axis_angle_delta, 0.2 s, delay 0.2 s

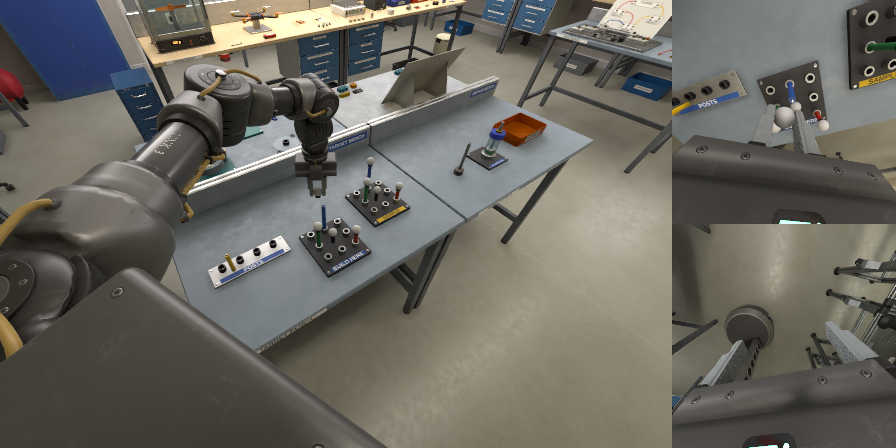R 391 -499 374, 0 0 -100, 0 -100 0, 110. L 629 418 205, 0 0 -100, 57 -82 0, 25. Base. Head 32 49. Camera 118 39 779, 56 35 -75, 52 -85 0

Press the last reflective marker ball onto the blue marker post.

right position: -0.1 0.1 0.0
left position: 0.8 -1.0 -0.6; rotation: 0.05 -1.00 -0.08 0.2; gripper: 0.0
head: -0.1 0.0
